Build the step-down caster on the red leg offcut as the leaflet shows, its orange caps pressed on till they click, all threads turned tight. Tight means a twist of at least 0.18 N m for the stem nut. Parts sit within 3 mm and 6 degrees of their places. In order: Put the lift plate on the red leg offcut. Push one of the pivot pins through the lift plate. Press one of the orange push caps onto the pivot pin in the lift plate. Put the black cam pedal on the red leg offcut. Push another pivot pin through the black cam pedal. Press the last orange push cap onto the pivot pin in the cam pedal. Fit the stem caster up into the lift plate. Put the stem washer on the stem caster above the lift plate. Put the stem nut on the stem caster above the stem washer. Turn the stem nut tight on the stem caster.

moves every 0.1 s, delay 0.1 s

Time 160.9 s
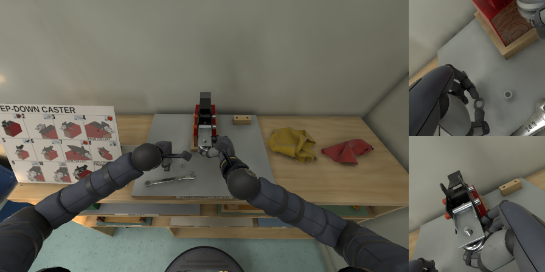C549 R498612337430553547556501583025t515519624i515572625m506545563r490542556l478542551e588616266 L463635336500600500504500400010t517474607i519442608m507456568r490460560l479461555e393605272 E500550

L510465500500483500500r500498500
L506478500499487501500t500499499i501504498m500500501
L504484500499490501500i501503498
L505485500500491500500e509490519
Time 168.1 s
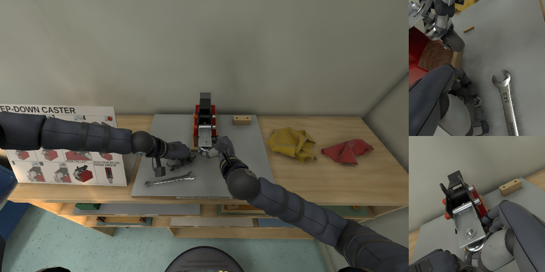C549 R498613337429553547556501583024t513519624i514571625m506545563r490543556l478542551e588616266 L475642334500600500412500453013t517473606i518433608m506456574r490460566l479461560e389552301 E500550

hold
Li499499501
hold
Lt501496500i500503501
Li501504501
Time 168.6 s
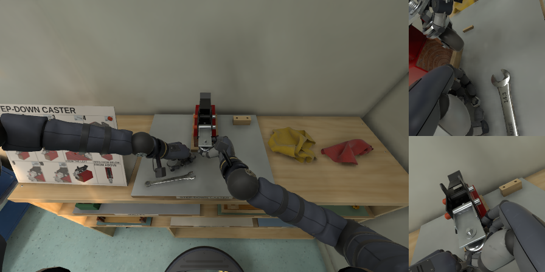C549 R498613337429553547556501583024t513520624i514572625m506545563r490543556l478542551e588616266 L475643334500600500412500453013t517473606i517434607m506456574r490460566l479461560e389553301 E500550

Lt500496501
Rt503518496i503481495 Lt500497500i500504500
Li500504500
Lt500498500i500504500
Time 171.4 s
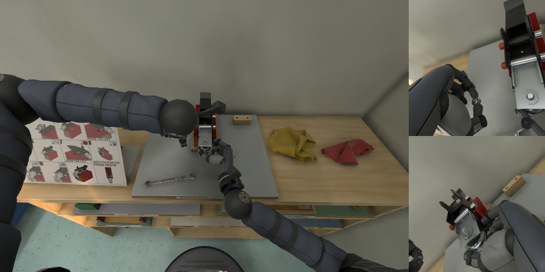C549 R498611337424514563564501577024t515520624i514571625m506545563r490543556l478542551e585623248 L478600334501600500549500413003t518466606i519441607m506455564r490458558l478459552e410541312 E500550

L529492504500462501500e564460506
L532500504500463501500e564472501
L532505505500466500500e556494501
L524511503500473500500
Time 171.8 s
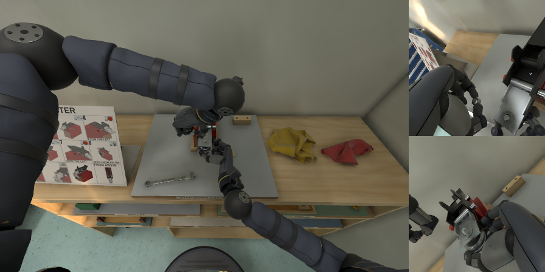C549 R498612337424514563564501577024t514520624i514571625m506545563r490543556l478542551e585623248 L489597336500600500588500453003t518466606i519441607m506455564r490458558l478459552e437525315 E500550

L513515501500482500500e520521504
L504510501501491499500e507515503
Rt501517496 Le500505501
L500499499
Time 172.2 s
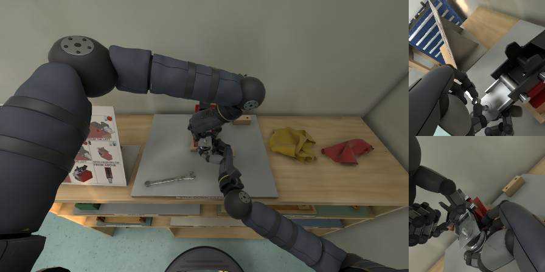C549 R498612337424514563564501577024t514520624i514571625m506545563r490543556l478542551e585623248 L497601337500600500598500481003t518466606i519441607m506455564r490458558l478459552e448531316 E500550

L501499499500501500500
hold
hold
R500498499498500498500
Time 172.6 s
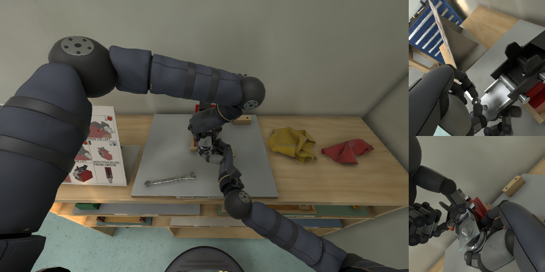C549 R498612337424514563564501577024t514519624i514571625m506545563r490543556l478542551e585623248 L497601337500600501598500480003t518466606i519441607m506455564r490458558l478459552e448531316 E500550

R500498499496500495500
R501498499496500494500
R501498499496500495500
R500498499497500497500
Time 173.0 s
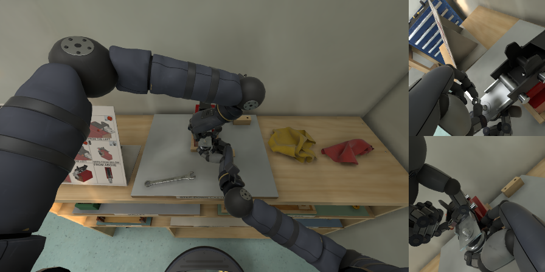C549 R498612337425522562564501577024t514519624i514571625m506545563r490543556l478542551e585622250 L497601337500600501598500480003t518466606i519441607m506455564r490458558l478459552e448531316 E500550

hold
hold
hold
hold
hold
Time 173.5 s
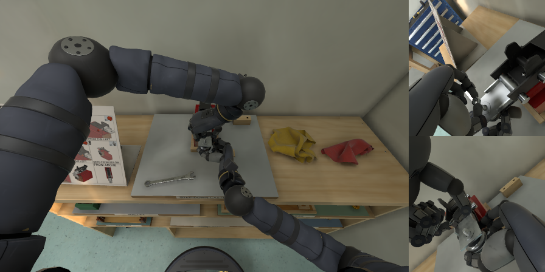C549 R498611337425525561564501577024t514519624i514571625m506545563r490543556l478542551e585622252 L497601337500600501598500480003t518466606i519441607m506455564r490458558l478459552e448531316 E500550

R500499498
hold
hold
hold
L501505497501500502500e503507501
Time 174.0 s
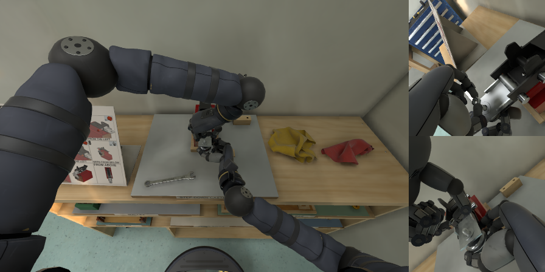C549 R498611337425525561564501577024t514520624i514571625m506545563r490543556l478542551e585622251 L497601337500600501598500480003t518466606i519441607m506455564r490458558l478459552e448531316 E500550

L502509496502500503500e507513502
L503510497e504514502
L501508499e501513502
L500506499e500513502
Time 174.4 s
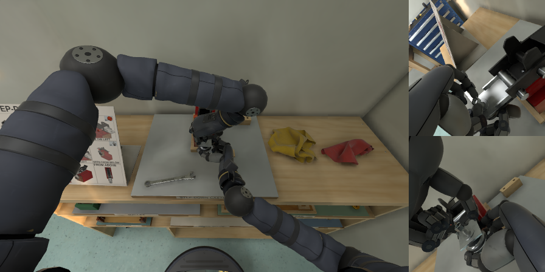C549 R498612337425525561564501577024t514520624i514571625m506545563r490543556l478542551e585622251 L497604336497600502598503480003t518466606i519441607m506455564r490458558l478459552e449536317 E500550

L499505499e498509501
Le499507501
L500501500
hold
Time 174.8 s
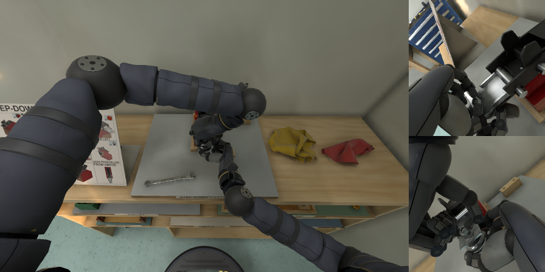C549 R498611336425525561564501577024t513520624i514571625m506545563r490543556l478542551e585622252 L497606336497600502598503480003t518466606i519441607m506455564r490458558l478459552e449540317 E500550

Lt499497500r500499500
L500500499500501500500t500496499i501505497
L500500499500509500500t500495499i501506497r500499499l500500499
Rt503517497 L500500499500518500500t500495498m500500499e496483498
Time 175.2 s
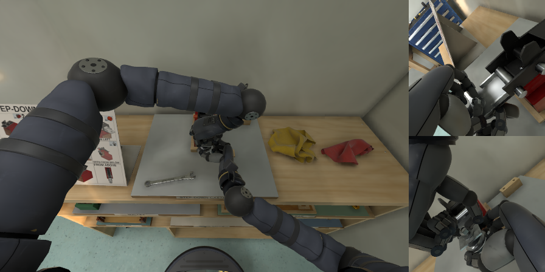C549 R498612337425525561564501577024t514520624i514571625m506545563r490543556l478542551e585622251 L497607336497600502598503480003t517466606i519441607m506455564r490458558l478459552e449540318 E500550

L500499500500525500500e494475497
L499499500500531500500r500499499
L499500500500541500500
L499501500500549500500t500495498i501506497
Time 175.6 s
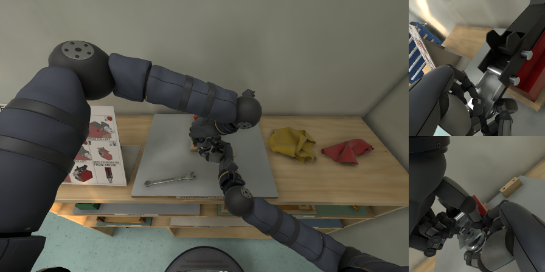C549 R498611337425525561564501577024t514519624i514571625m506545563r490543556l478542551e585622252 L497607337498600503585503447003t518466606i519441607m506455563r490457557l478459551e445533317 E500550

L499500501500553500500
L499500501500554499500
L499500501500554499500e450492489
L500500501500553500500
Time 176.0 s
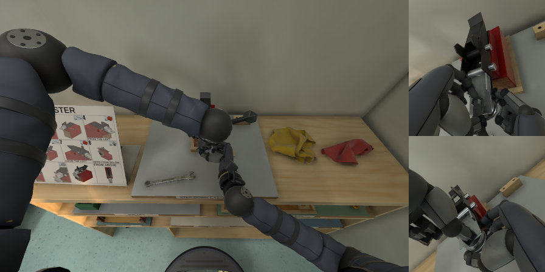C549 R498612337425525561564501577024t514519624i514571625m506545563r490543556l478542551e585622252 L497607337501600503524503403002t518466606i518441607m506455563r490457556l478459551e428528315 E500550

L500500501500553500500
L500500501500552500500e461495485
L500500501500543499500
R501499499 L500500501500533499500
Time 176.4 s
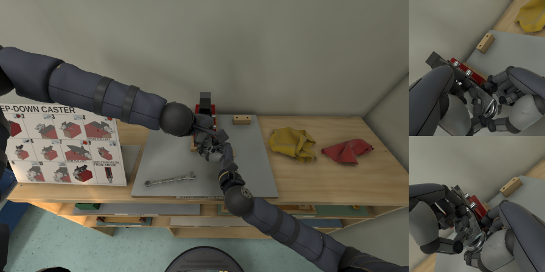C549 R498612337425525561564501577024t514519624i514571625m506545563r490543556l478542551e585622251 L498607337502600502447503415002t518466606i518441607m506455563r490457556l478459551e410526309 E500550

L501501500499528500500e501483494
L501501500499527500500
L501500501500524500500e503494499
L501500502500521500500e490519503
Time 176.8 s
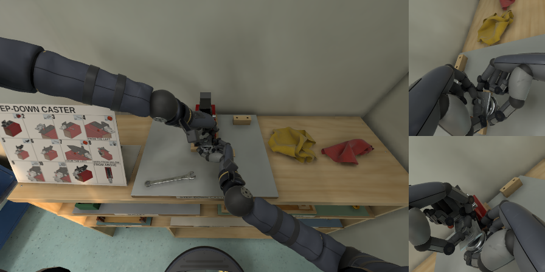C549 R498611337425525561564501577024t514519624i514571625m506545563r490543556l478542551e585622252 L498607337503600500415502448002t518466606i518441607m506455563r490457556l478459551e408519306 E500550

L500500501500521500500e482537504
L499500500500521499500e484544504
L500500500500522500500e490543504
L500500500500528500500
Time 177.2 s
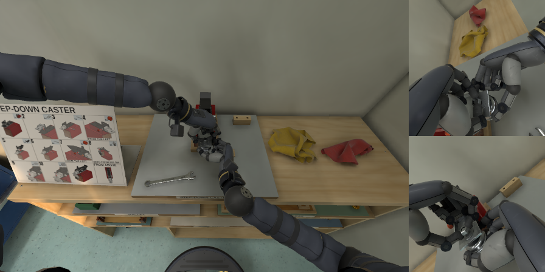C549 R498612337425525561564501577024t515519624i514571625m506545563r490543556l478542551e585622251 L498607337504600499403503477002t518466606i519442607m506455563r490457556l478459551e403531308 E500550

L501500500500536500500
L501500500500542500500
L501500500500548500500e533520515
L501500499500552500500
